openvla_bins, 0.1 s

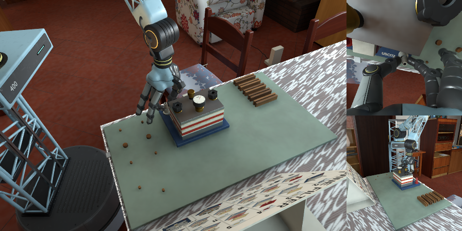R -28 -43 911, 3 72 69, -79 44 -42, 12, tips 0 -19 175, 30 94 176, 0 17 178, -30 102 174. Base. Camera 709, -9 -68 -73

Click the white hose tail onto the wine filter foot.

127 124 124 129 128 129 31 128 125 128 128 132 126 128 132 128 128 132 125 128 128 128
